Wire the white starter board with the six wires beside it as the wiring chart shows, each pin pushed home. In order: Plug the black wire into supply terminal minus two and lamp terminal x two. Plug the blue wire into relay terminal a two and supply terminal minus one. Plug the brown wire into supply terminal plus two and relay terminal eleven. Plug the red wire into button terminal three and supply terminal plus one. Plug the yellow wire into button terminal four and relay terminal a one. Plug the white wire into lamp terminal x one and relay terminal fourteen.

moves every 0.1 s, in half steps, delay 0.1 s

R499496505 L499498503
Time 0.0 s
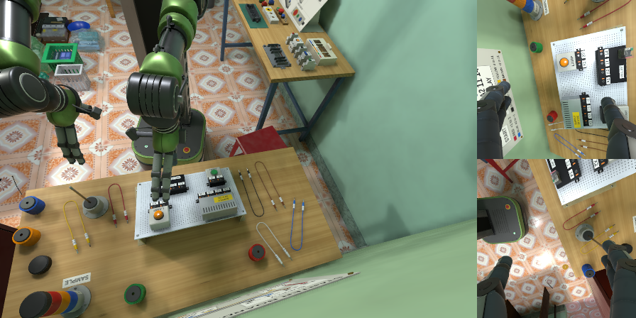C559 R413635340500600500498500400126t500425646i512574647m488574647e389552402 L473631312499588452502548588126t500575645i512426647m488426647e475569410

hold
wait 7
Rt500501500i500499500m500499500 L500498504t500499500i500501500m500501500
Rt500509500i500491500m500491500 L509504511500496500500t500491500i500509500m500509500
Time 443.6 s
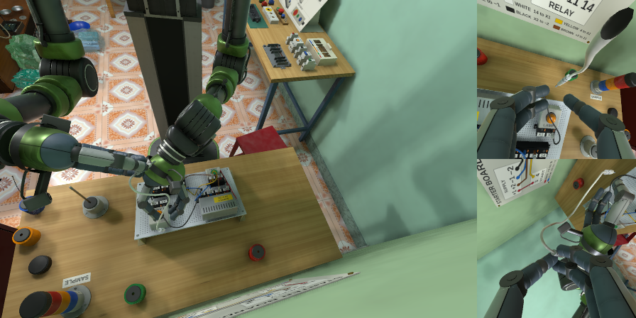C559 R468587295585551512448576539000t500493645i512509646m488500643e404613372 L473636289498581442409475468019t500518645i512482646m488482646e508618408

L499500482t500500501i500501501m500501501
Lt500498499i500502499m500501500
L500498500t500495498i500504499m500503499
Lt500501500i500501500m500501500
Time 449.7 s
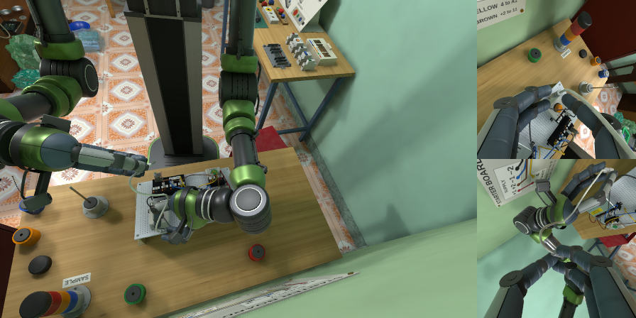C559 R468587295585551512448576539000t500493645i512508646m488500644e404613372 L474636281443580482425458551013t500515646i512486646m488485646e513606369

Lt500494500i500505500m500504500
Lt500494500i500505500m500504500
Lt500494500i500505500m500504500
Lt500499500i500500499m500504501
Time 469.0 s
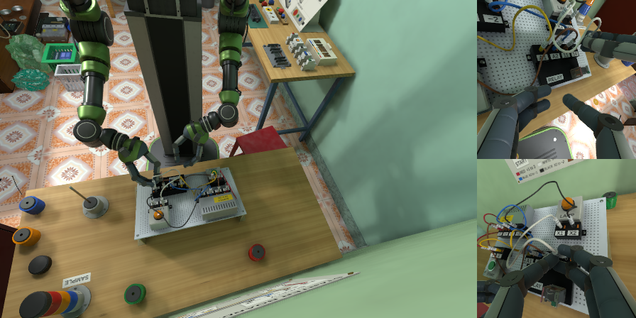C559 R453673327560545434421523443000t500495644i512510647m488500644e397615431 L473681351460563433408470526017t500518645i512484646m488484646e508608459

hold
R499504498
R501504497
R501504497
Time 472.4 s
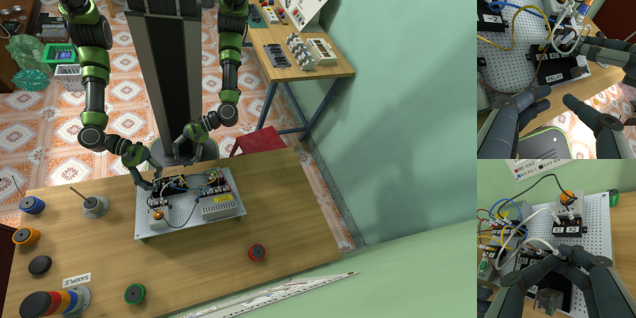C559 R455677325560544434421523443000t500497642i512510647m488498643e397616427 L472681352460563433408470526017t500518645i512484646m488484646e508608459

R502500496t500499500i500499500m500499500 L499474505t500505500i500495500m500495500
R503498498t500498500i500501500m500501500 L496450514t500506500i500493500m500493500
R503498498t500498500i500502500m500502500 L494432522t500504500i500496500m500495500
R496494505t500498499i500503499m500503499 L495424526t500506500i500493500m500493500
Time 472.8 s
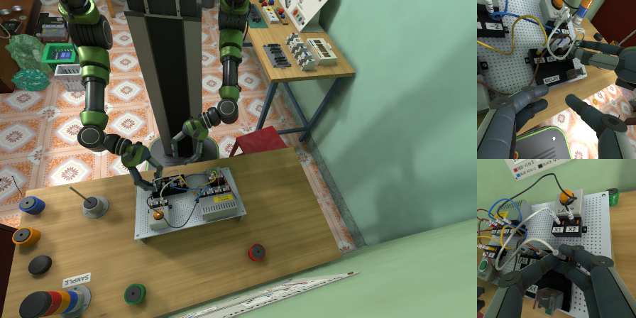C559 R455677325560545434421523443000t500494643i512512648m488500644e397616427 L472676353460563433408470526026t500522645i512479646m488479646e509607461

R486488515t500501499i500499499m500500499 L495430526t500504500i500496500m500496500
R469474534t500494501i500505499m500511501 L493446520t500505500i500495500m500495500
R456458547t500493502i500503500m500512503 L495464515i500497500
R450434550t500488503i500508500m500517504 L497480506
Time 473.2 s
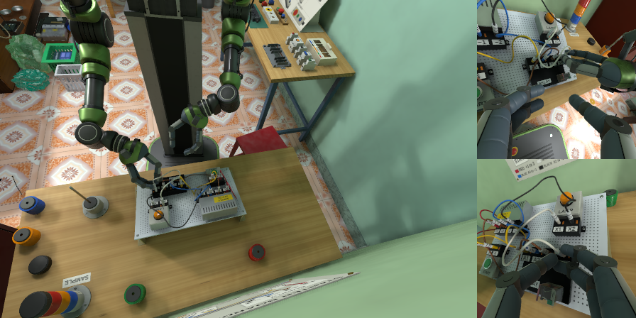C559 R452675328560545434421523443001t500491642i512515647m488504643e398615430 L471665357460563433408470526037t500527645i512474646m488474647e511602469

R456414544t500492502i500503500m500510502
R467406531t500488502i500507500m500513502
R478406518t500494501i500502500m500506501
R484418509t500491501i500507500m500509501 L500500500
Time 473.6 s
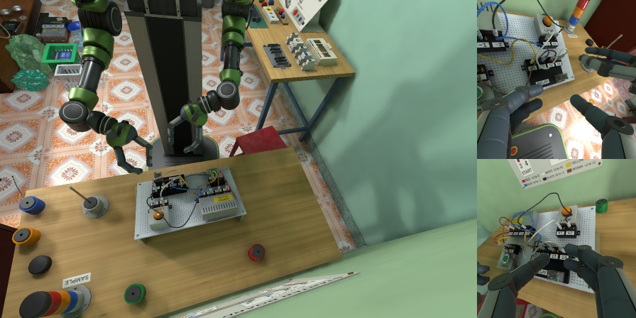C559 R445661335560546434421523443024t500479645i512521647m488519646e402611441 L471663358460563433408470526039t500529645i512473647m488473647e511601470

R489432504t500496500i500503500m500504500
R492452502t500494500i500505500m500506500
R497468502
R498482501
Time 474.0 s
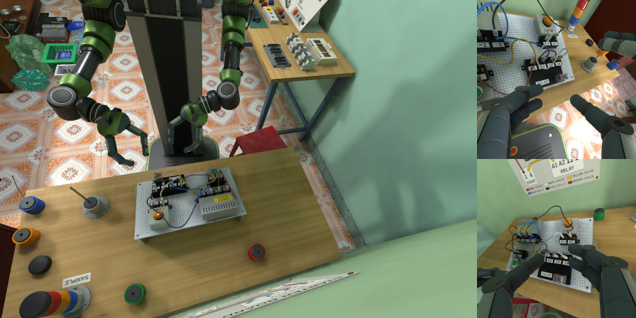C559 R443650336560546434421523443036t500473646i512526647m488526647e404609446 L471663358460563433408470526039t500529645i512473647m488472647e511601470

hold
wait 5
R499502498
hold
hold
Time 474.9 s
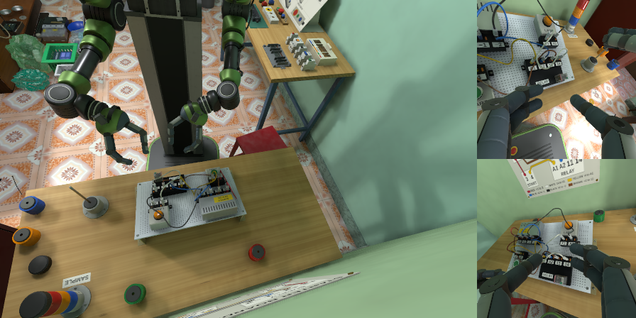C559 R443649336560545434421523443040t500471646i512527647m488528647e405609446 L471663358460563433408470526039t500529645i512473647m488472647e511601470

hold
hold
hold
hold
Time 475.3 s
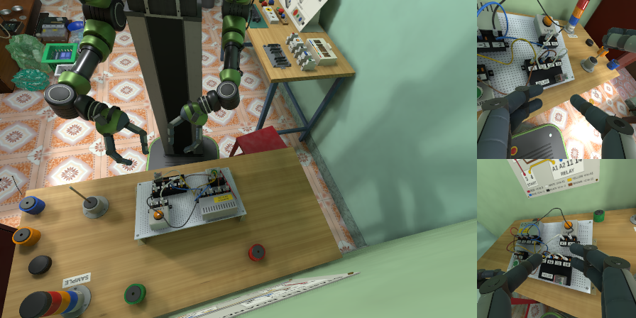C559 R443649336560545434421523443040t500471646i512527647m488528647e405609446 L471663358460563433408470526039t500529645i512473647m488472647e511601470

hold
hold
hold
hold
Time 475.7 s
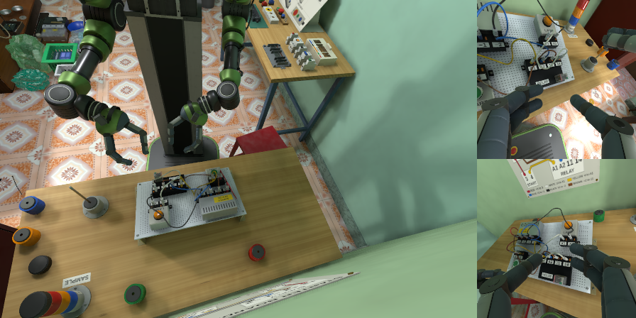C559 R443649336560545434421523443040t500471646i512527647m488528647e405609446 L471663358460563433408470526039t500529645i512473647m488472647e511601470

done
